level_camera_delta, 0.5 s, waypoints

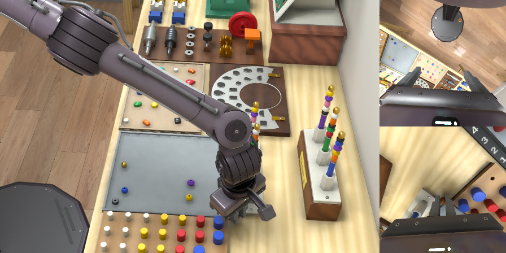R 120 902 673, 9 98 17, -77 17 -62, 12. L -277 509 1105, 0 100 0, -42 0 91, 110. Base. Camera 922, 1 69 72, 100 -2 0

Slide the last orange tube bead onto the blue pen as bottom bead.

R455484546489486512498 L499499500 B500500500
